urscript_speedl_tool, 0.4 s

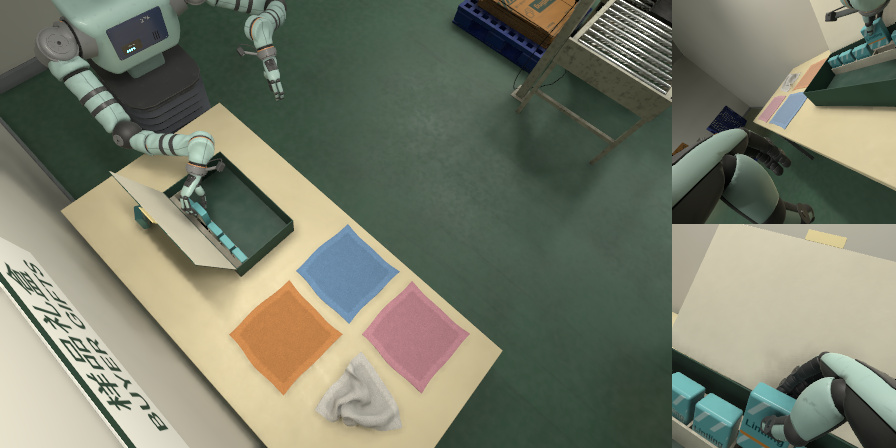R -356 1131 541, 23 86 -46, -68 -19 -71, 19, tips 13 23 105, 17 55 105, 3 54 105. L -137 1055 968, 8 99 -15, -47 17 87, 43, tips 13 -11 104, 18 -67 105, 3 -67 105. Base. Camera 1257, 7 91 41, 100 -7 0

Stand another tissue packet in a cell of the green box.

speedl(in_tool([-0.012, -0.005, 0.022, 0.00, 0.00, 0.00]), a=5) # right
rq_move(241) # right
set_thumb([0.000, 0.000, 0.000]) # right
set_index([0.000, 0.000, 0.000]) # right
set_middle([0.000, 0.000, 0.000]) # right
speedl(in_tool([0.000, 0.000, 0.000, 0.00, 0.00, 0.00]), a=5) # left
rq_move(118) # left
set_thumb([0.000, 0.000, 0.000]) # left
set_index([0.000, 0.000, 0.000]) # left
set_middle([0.000, 0.000, 0.000]) # left
set_base([0.000, 0.000, 0.000])
